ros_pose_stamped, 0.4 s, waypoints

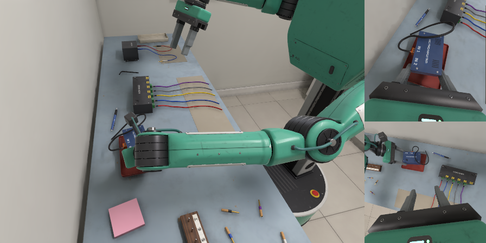R 627 -112 293, 39 10 -91, 24 -97 0, 50. L 813 57 53, 3 -64 -77, -100 -5 -1, 70. Camera 863 474 555, -30 -68 -67, -93 37 3
right_pose: {position: {x: 0.6271, y: -0.1124, z: 0.2933}, orientation: {x: -0.971, y: -0.119, z: -0.205, w: 0.025}}
right_gripper: {position: 0.0502}
left_pose: {position: {x: 0.8126, y: 0.0572, z: 0.0531}, orientation: {x: 0.679, y: -0.650, z: 0.249, w: 0.234}}
left_gripper: {position: 0.0700}

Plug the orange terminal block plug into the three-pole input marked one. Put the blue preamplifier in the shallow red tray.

right_pose: {position: {x: 0.6268, y: -0.1124, z: 0.2934}, orientation: {x: -0.971, y: -0.119, z: -0.205, w: 0.025}}
left_pose: {position: {x: 0.8102, y: 0.0577, z: 0.0453}, orientation: {x: 0.681, y: -0.646, z: 0.252, w: 0.235}}
left_gripper: {position: 0.0599}
